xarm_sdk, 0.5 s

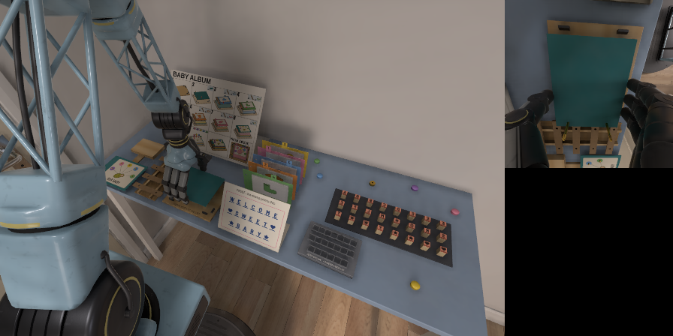R 522 150 856, -2 0 -100, -99 10 2, 126, tips 0 -75 176, 30 75 178, 0 75 178, -30 74 178. Base. Camera 51 -281 1540, 63 26 -73, 34 -94 -4
arm.set_servo_cartesian([522.0, 150.3, 855.9, 178.7, 0.1, -95.6])
arm.set_gripper_position(706)
arm.move_thumb(0.0, -75.2, 176.4)
arm.move_index(30.3, 74.6, 178.4)
arm.move_middle(0.0, 74.6, 178.1)
arm.move_ring(-30.3, 74.5, 178.1)
base.move(0.0, 0.0, 0.0)

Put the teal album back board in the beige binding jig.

arm.set_servo_cartesian([517.9, 111.7, 850.9, 178.5, -0.2, -95.7])
arm.set_gripper_position(623)
arm.move_thumb(0.0, -69.6, 177.3)
arm.move_index(30.3, 72.0, 178.7)
arm.move_middle(0.0, 72.0, 178.5)
arm.move_ring(-30.3, 72.0, 178.5)
base.move(-0.2, 0.0, 0.0)
